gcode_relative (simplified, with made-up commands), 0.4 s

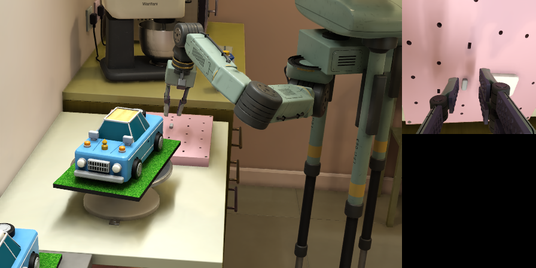R 587 -150 960, 9 -22 -97, 97 -21 14, 27. Base. Camera 1088 1668 1662, -29 -88 -38, -96 29 5

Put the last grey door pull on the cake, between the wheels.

G91 G1 X-7.3 Y-41.7 Z-35.2 A10.5 B4.4 C-5.3 S26.9
